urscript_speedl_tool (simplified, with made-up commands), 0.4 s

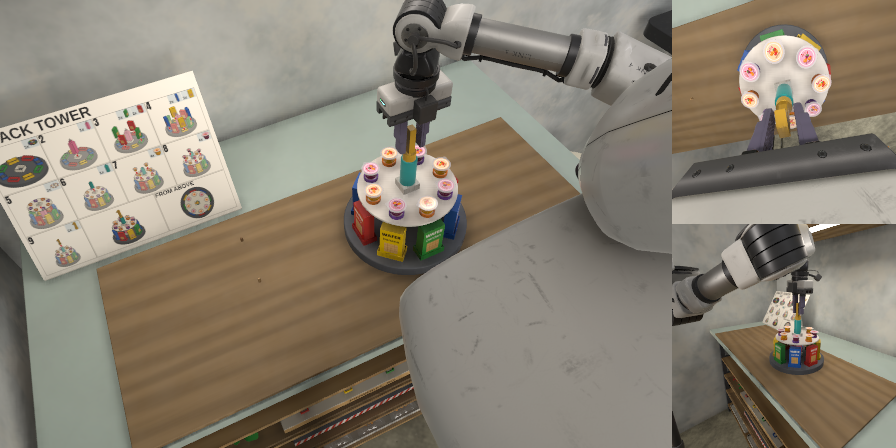R 94 622 666, 0 100 0, 91 0 41, 28. Base. Camera 862, -4 78 62, 100 6 0

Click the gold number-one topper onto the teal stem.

speedl(in_tool([-0.020, -0.002, -0.180, 0.00, 0.00, 0.00]), a=5)
rq_move(191)
set_base([0.000, 0.000, 0.000])
